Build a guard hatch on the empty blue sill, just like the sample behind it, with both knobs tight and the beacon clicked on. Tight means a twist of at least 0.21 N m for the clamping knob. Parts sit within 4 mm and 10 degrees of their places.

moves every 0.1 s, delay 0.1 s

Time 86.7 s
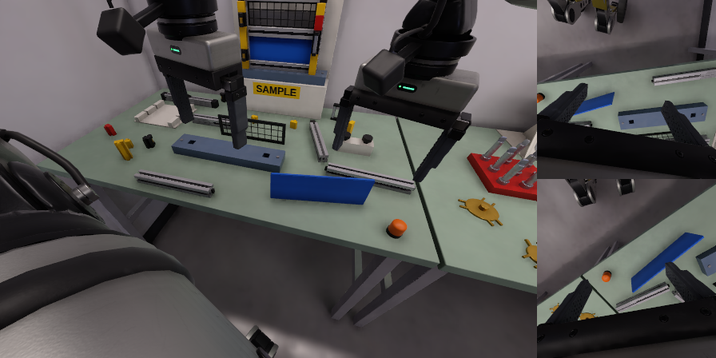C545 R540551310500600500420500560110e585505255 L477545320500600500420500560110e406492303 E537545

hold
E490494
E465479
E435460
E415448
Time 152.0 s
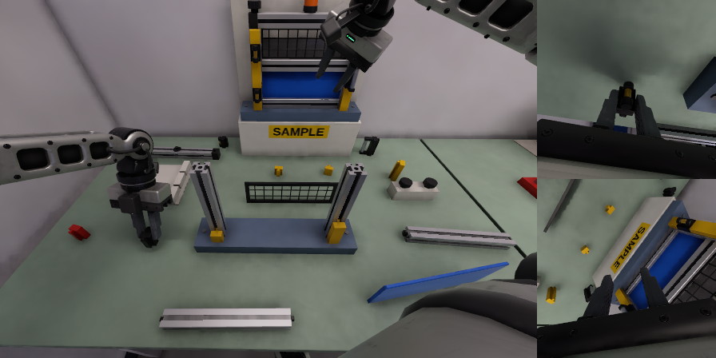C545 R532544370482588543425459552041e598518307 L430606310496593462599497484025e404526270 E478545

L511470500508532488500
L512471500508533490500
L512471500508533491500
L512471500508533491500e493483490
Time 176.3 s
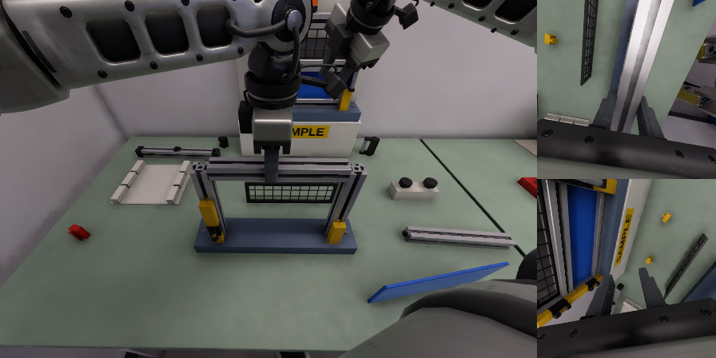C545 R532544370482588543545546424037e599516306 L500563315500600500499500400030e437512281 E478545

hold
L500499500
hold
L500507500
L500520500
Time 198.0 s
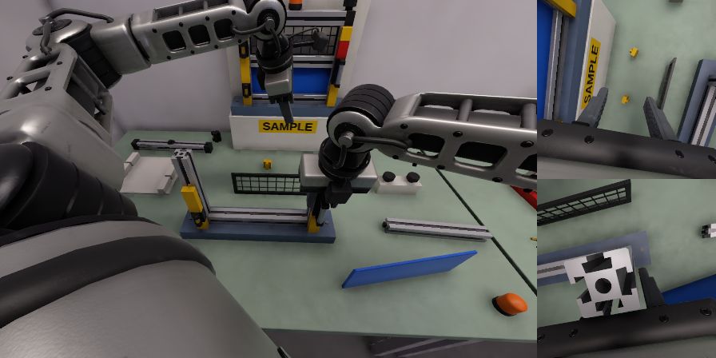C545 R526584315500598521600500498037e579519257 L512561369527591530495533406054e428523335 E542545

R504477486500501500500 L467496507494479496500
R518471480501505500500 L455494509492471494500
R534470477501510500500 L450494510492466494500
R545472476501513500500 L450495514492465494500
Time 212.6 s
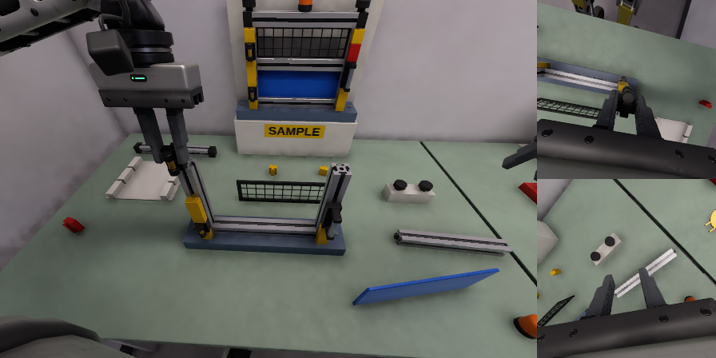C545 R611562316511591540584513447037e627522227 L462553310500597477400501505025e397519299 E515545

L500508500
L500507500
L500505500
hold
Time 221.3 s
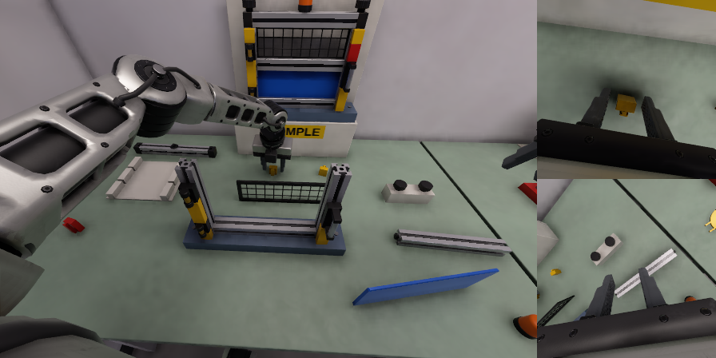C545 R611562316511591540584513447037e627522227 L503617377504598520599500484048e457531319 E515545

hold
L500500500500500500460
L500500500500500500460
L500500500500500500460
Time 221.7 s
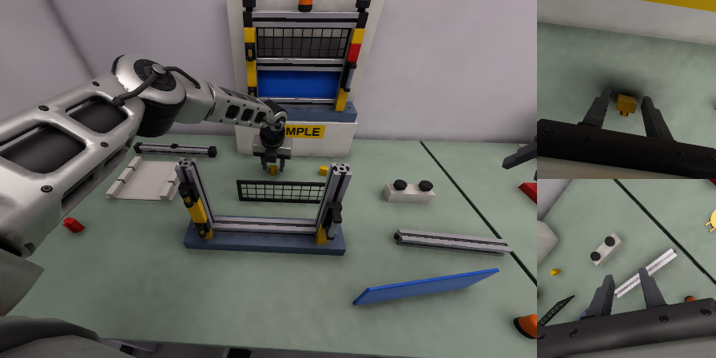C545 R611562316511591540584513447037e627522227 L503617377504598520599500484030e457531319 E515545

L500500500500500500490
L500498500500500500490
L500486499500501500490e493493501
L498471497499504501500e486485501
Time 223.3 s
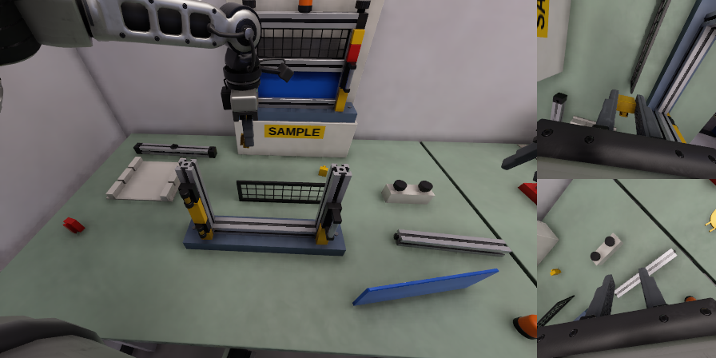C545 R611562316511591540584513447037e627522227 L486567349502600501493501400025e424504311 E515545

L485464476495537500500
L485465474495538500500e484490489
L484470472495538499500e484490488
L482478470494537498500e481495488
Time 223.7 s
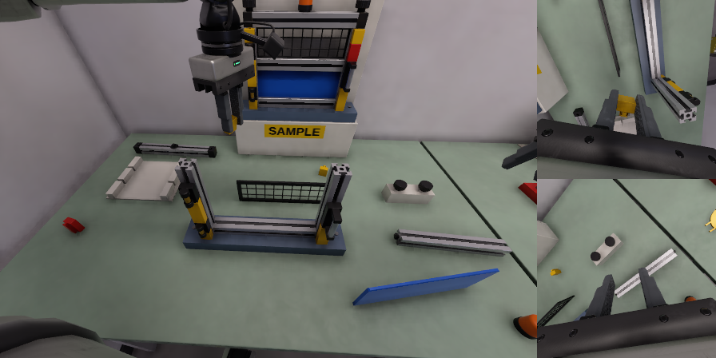C545 R611562316511591540584513447037e627522227 L480552338501600494441495420025e416500306 E515545

L480488467494537497500e477502489
L478495464494537497500
L477501462494537496500
L476504461494536496500
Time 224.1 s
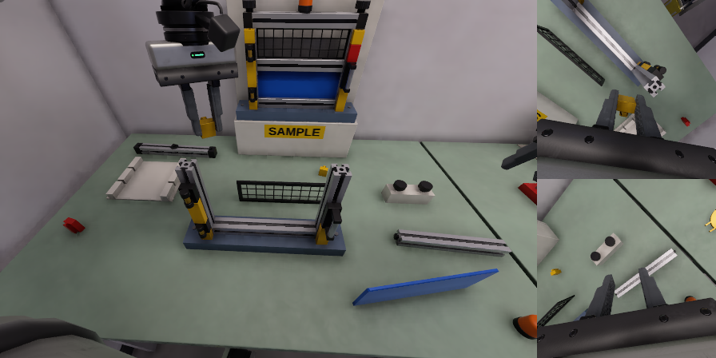C545 R611562316511591540584513447037e627522227 L470550323500599486407495463025e405503301 E515545

L478504464495533496500
L482503470496527496500
L489503481496517497500
L495502492498508499500
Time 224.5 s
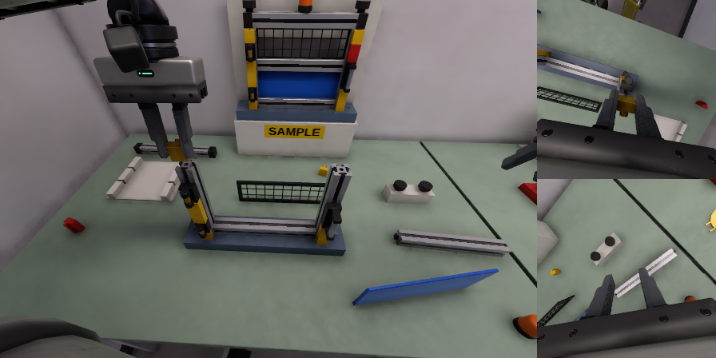C545 R611562316511591540584513447037e627522227 L463551310499598481400499502025e397508296 E515545

L499501498499502500500e499498498
hold
hold
hold
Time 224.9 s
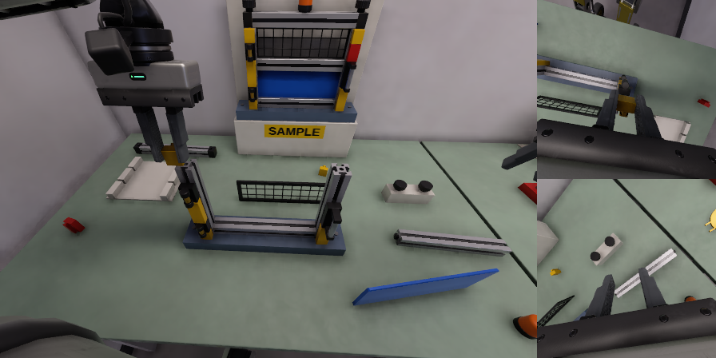C545 R611562316511591540584513447037e627522227 L462551310499598480400499504025e396508295 E515545

L500506500
L500512499499500499500
L500513499
L500510500
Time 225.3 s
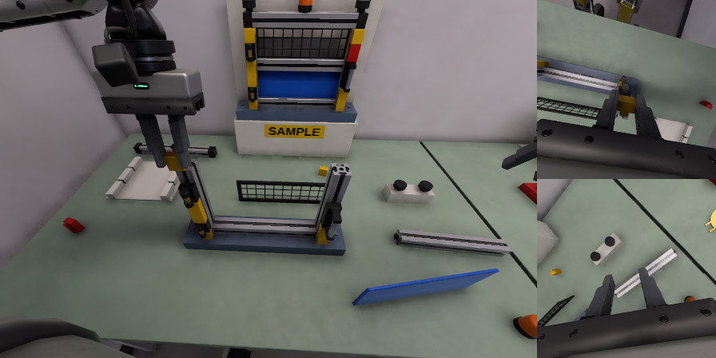C545 R611562316511591540584513447037e627522227 L462555309500598479400500504025e396509295 E515545

L500508500
L500507500
hold
L500502500
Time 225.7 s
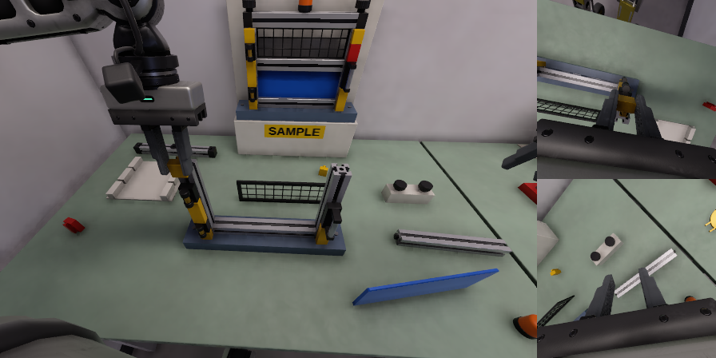C545 R611562316511591540584513447037e627522227 L462558309500598479400500504025e395511295 E515545

hold
hold
L500502500500500500509
L500504500
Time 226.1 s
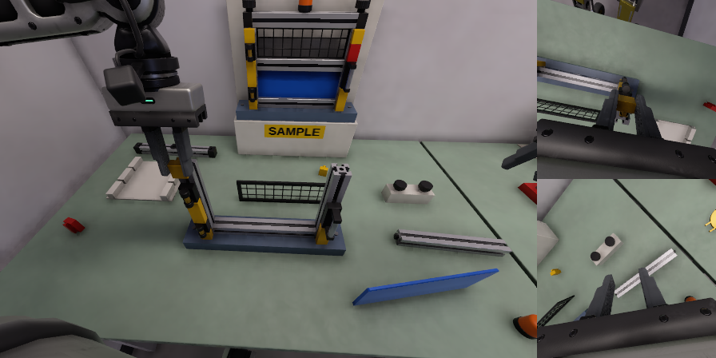C545 R611562316511591540584513447037e627522227 L462558310500598479400500504025e395511296 E515545

L500505500
L500505500
L500504501506500500500
L500504501511500500509
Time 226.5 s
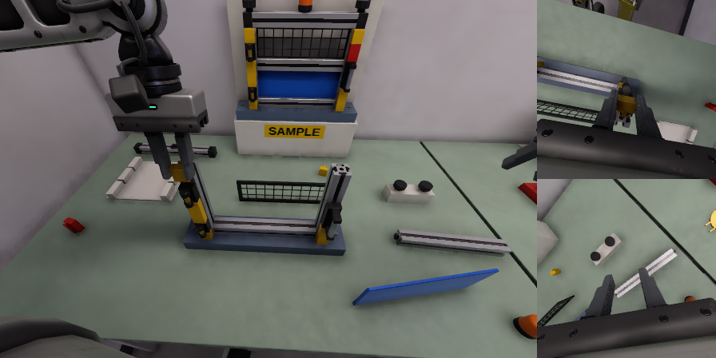C545 R611562316511591539584513447037e627522227 L462560310499598482400500504026e395512295 E515545

L500504500514500499500
L500505501513500499500
L500508501508500499500
L500510500
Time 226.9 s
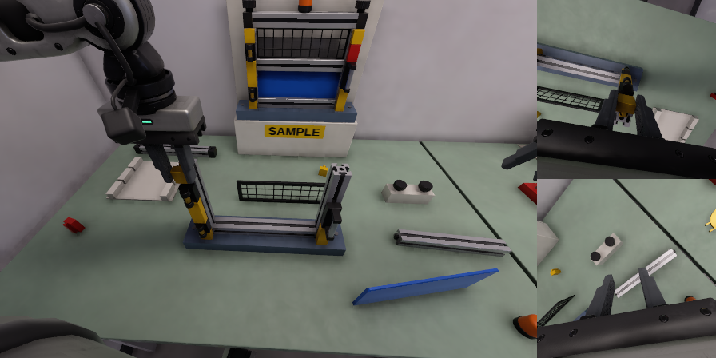C545 R611562316511591540584513447037e627522227 L462563310501600500400501504026e392512293 E515545

L500507500
Le501497499
hold
hold
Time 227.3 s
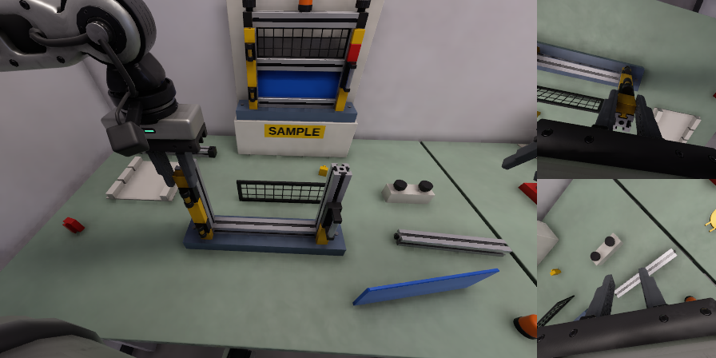C545 R611562316511591540584513447037e627522227 L462564310501600500400501504026e392512293 E515545

L500502500
L500504500
hold
L499503500
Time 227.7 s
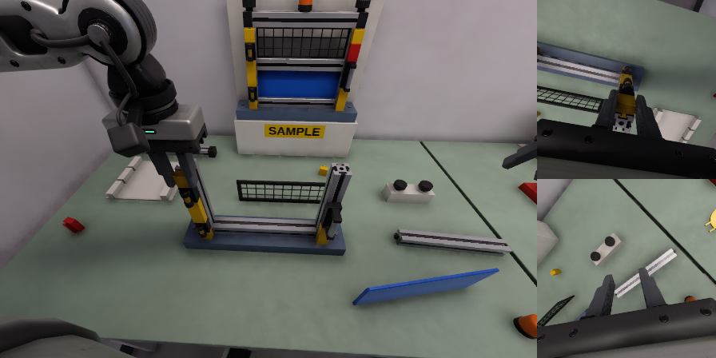C545 R611562316511591540584513447037e627522227 L463565310501600500400501504026e392512293 E515545

hold
hold
L500502500500500501522
hold
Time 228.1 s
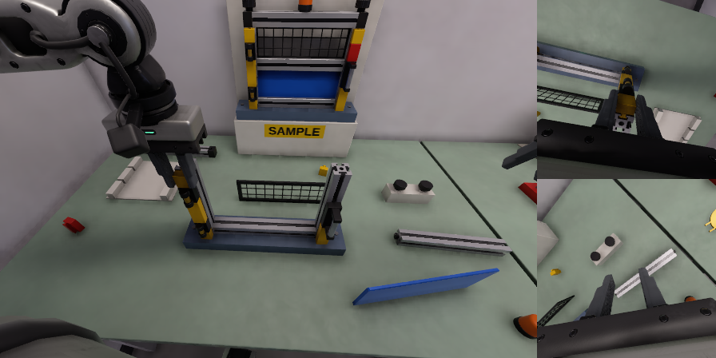C545 R611562316511591540584513447037e627522227 L462565310501600500400501504028e392512293 E515545

hold
hold
L500498499
L500486495500500499500
L498474492501498499500
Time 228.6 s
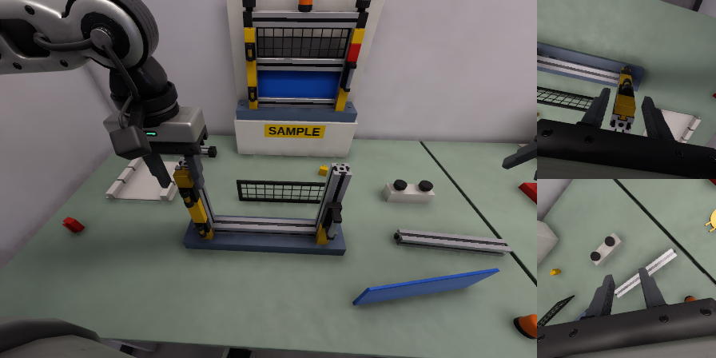C545 R611562316511591540584513447037e627522227 L462564309500600500400500504048e392512292 E515545

L487472496505487501500
L474478503510475502500
L460488509513468502500
L452495512514465501500
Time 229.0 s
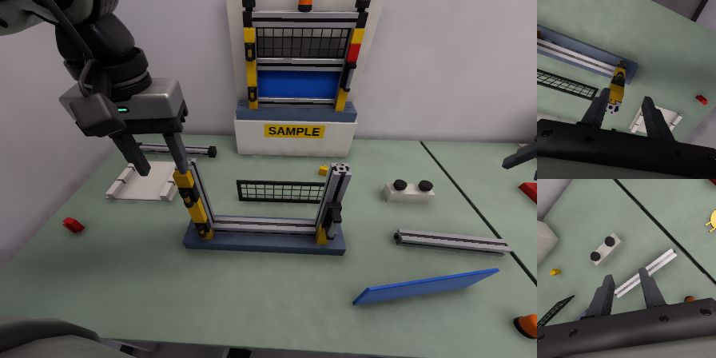C545 R611562316511591540584513447037e627522227 L455554309498599510402500479048e385513284 E515545

L448499512513465499500
L447499512513465497500
L447499512513465495500
L448500511512466494500
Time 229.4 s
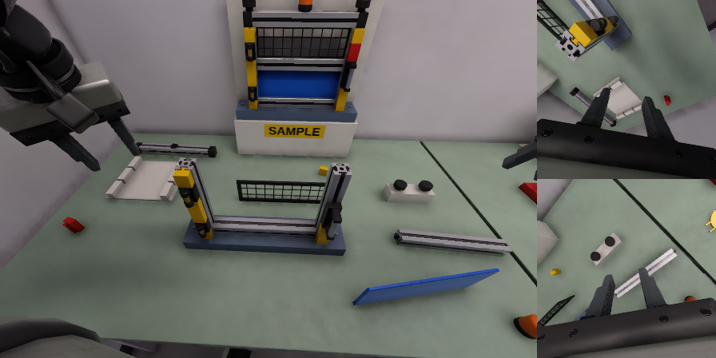C545 R611562316511591540584513447037e627522227 L432553314491596527426512434048e376528268 E515545

L448500511510466493500
L448501511508466491500e496531472
L451505510506466489500e498524474
L455512509505467489500e498513472
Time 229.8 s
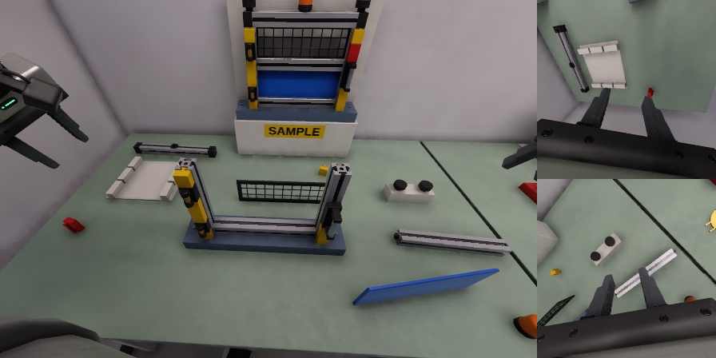C545 R611562316510591540584513447037e627522227 L413553318488593534464528411048e373538258 E515545

L460522507503467489500e498506471
L466531505501466488500e499504474
L471539504499466487500e500504479
L474544504497466488500e501505488
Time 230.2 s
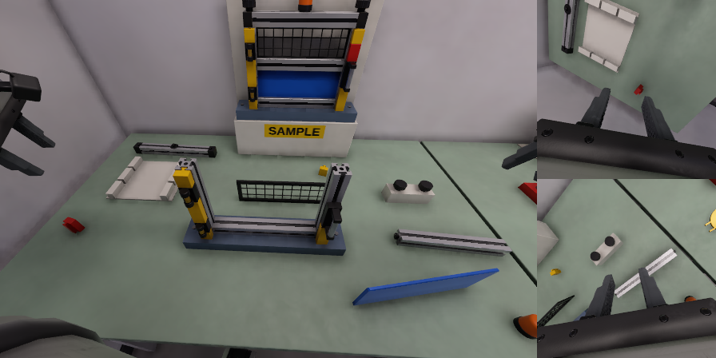C545 R611562316511591540584513447037e627522227 L394564321488594531523533408048e373543244 E515545

L476546503495466488500
L477546502493466488500
L476547501491465489500
L477545502490465491500e499496511
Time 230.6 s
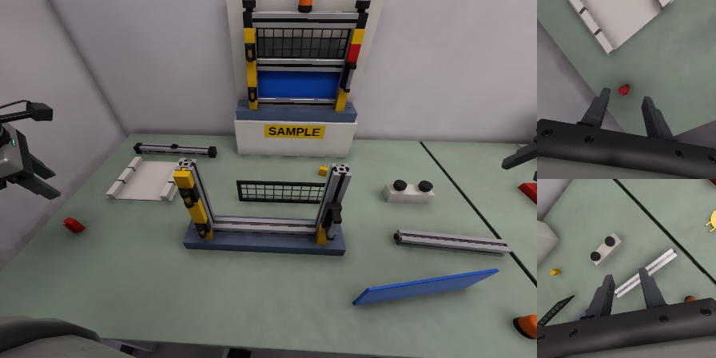C545 R611562316511591540584513447037e627522227 L383584322493598517571516431048e373542244 E515545

L479540501490469493500e500498517
L482533501491474495500e500495516
L489521500495483497500
L496509500498493499500
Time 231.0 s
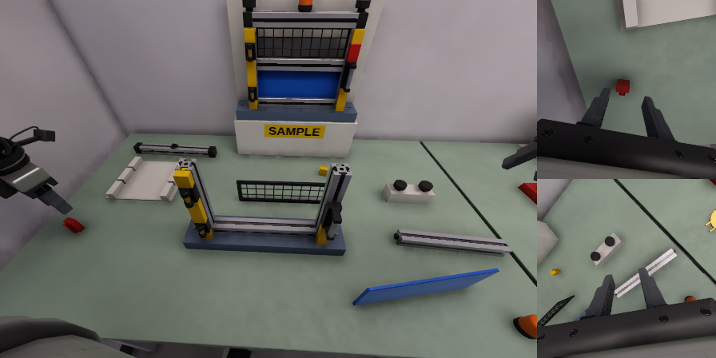C545 R611562316511591540584513447037e627522227 L375601323500600501594501467048e373541250 E515545

L499502500
hold
L500500500500500500500
hold
L500502500
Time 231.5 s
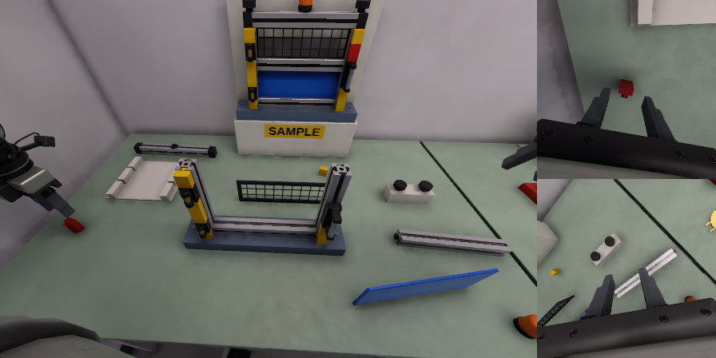C545 R611562316511591540584513447037e627522227 L374602323500600500595500470048e373540251 E515545

L500513500
L500525501500499500500
L500529501
L500526500
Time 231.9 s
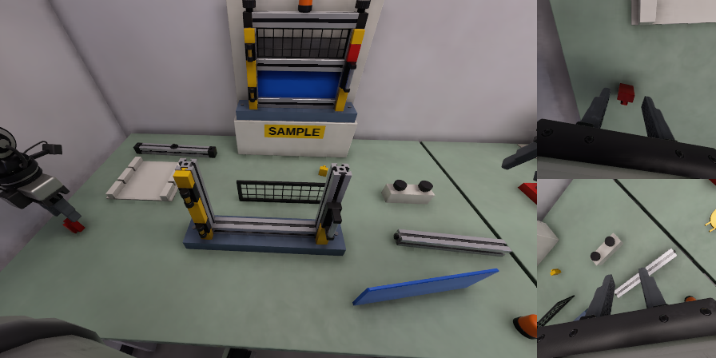C545 R611562316511591540584513447037e627522227 L374610323500600500596500471048e373539253 E515545

L500517500e500494506
L500508500e500495505
L500503500e500498503
Le500500501
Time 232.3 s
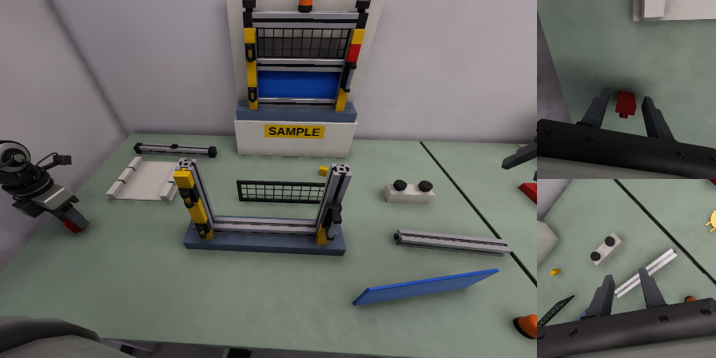C545 R611562316511591540584513447037e627522227 L374615323500600500596500471048e373537254 E515545

hold
hold
L500500500500500500460
L500500500500500500460
L500500500500500500473
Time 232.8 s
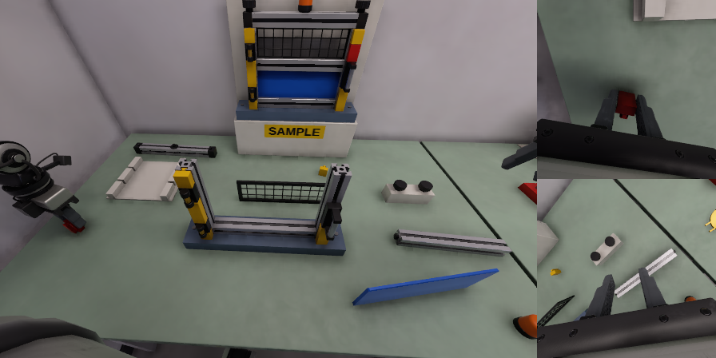C545 R611562316511591540584513447037e627522227 L374616323500600500596500471025e373537255 E515545

hold
L501497500
L501485500
L504471500501503500500
L516460500505512500500
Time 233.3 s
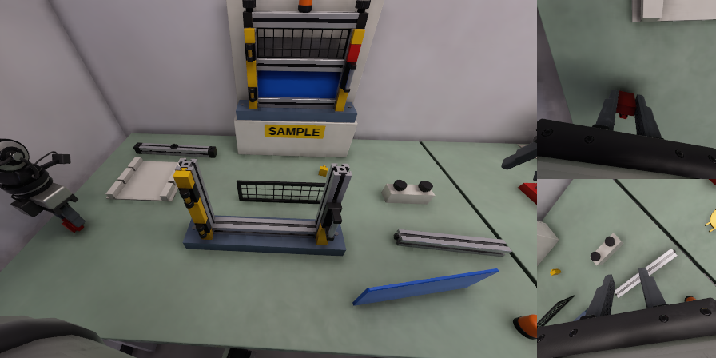C545 R611562316511591540584513447037e627522227 L375611323500600500595500470025e372538252 E515545

L529453500509521500500
L535451499510526501500e500508481
L537451498510527502500e501508488
L537451498510527503500e501505494
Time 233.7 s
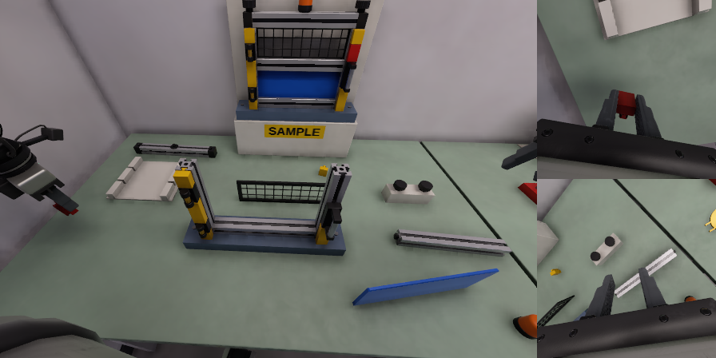C545 R611562316511591540584513447037e627522227 L387591323501599513581507442025e372541244 E515545

L538450499510527504500e500502500
L538450499509527505500e499499507
L538450499508527506500e499495515
L538451498507527507500e500490523
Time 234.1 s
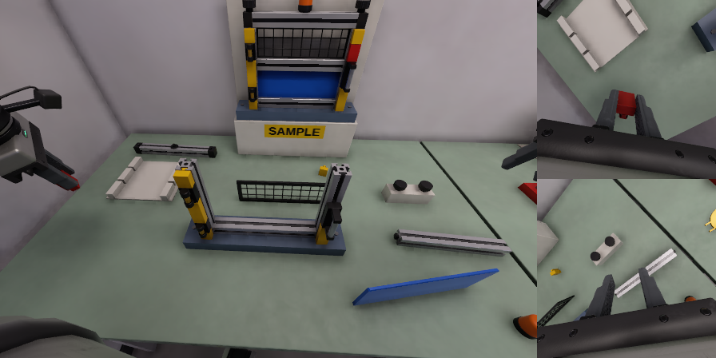C545 R611562316511591539584513447037e627522227 L403569322502596527552523418025e372540247 E515545

L540452498507527508500e501486529
L545457497506527509500e503481536
L550465496504528510500
L555478495503528510500
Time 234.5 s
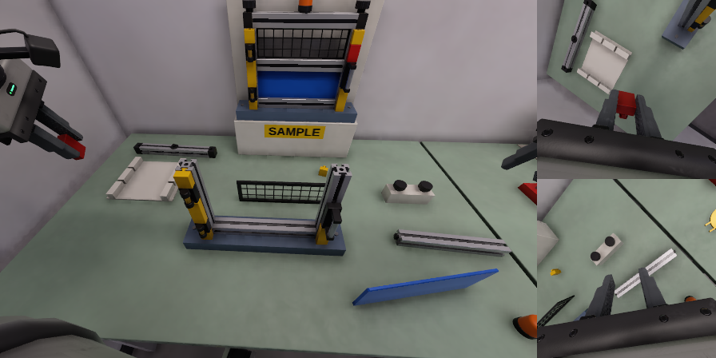C545 R611562316511591539584513447037e627522227 L421549321502593536512536407025e374532262 E515545

L559488495502527510500
L561496494500526510500
L562499493499526509500e529464547
L563501493498526509500
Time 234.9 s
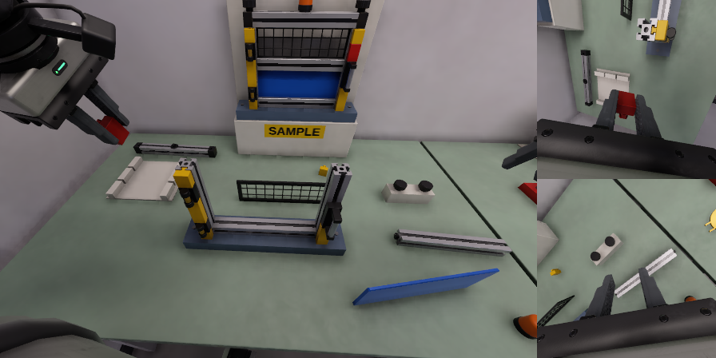C545 R611562316511591540584513447037e627522227 L446545318502593537469535412025e383518282 E515545

L562501493497526509500
L562501493496526509500
L562500493495526508500e556473538
L562501492493526507500e559478532
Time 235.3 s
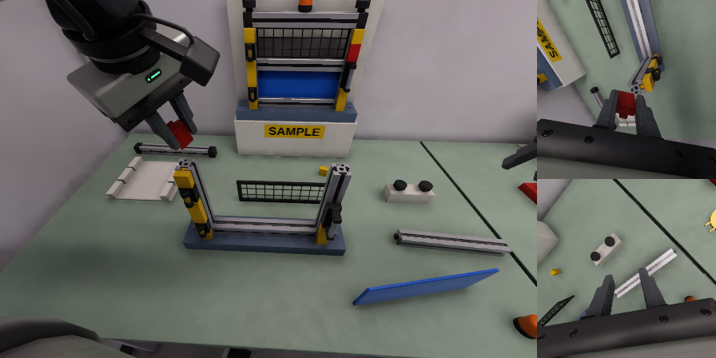C545 R611562316511591539584513447037e627522227 L473545315502595531433524430025e404505301 E515545

L562502492492526507500e561484527
L562504492491527506500
L562505491491527505500
L562506492490527504500
